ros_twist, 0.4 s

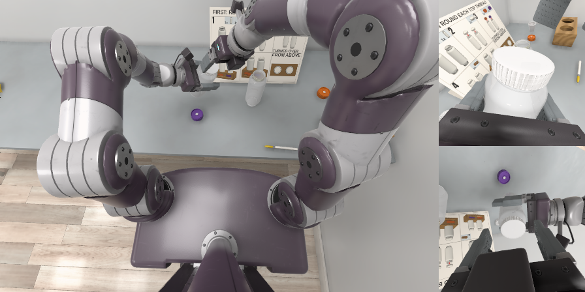R 442 23 319, 27 44 -86, -42 86 30, 78. L 490 46 219, 41 -79 -46, -91 -31 -27, 70. Base. Head 2 68. Camera -2 2 769, 38 1 -93, 3 -100 0

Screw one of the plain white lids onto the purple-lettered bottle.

right_twist: {linear: {x: 0.001, y: -0.001, z: 0.000}, angular: {x: 0.02, y: 0.00, z: 0.00}}
right_gripper: {position: 0.078}
left_twist: {linear: {x: 0.117, y: 0.029, z: 0.028}, angular: {x: -1.23, y: 1.34, z: 0.81}}
left_gripper: {position: 0.061}
cmd_vel: {linear: {x: 0.000, y: 0.000}, angular: {z: 0.000}}
head: {pan: 0.00, tilt: 0.00}
